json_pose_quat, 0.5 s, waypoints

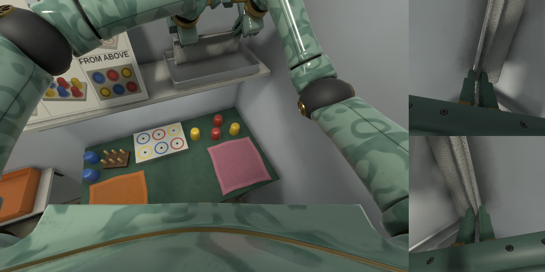R 692 -114 498, 63 22 -74, 70 25 67, 8. L 625 76 500, 64 22 -74, -70 -23 -67, 8. Base. Head 0 58. Camera 90 0 746, 53 0 -85, 0 -100 0
{"right": {"position": [0.692, -0.114, 0.498], "rotation": [0.210, 0.538, 0.763, 0.291], "gripper": 0.008}, "left": {"position": [0.625, 0.076, 0.500], "rotation": [0.295, -0.757, 0.543, -0.209], "gripper": 0.008}, "base": [0.000, 0.000, 0.000], "head": [0.001, 1.012]}

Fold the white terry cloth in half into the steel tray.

{"right": {"position": [0.671, -0.121, 0.476], "rotation": [0.200, 0.541, 0.768, 0.277]}, "left": {"position": [0.604, 0.068, 0.479], "rotation": [0.293, -0.759, 0.544, -0.207]}, "base": [0.000, 0.000, -0.001]}
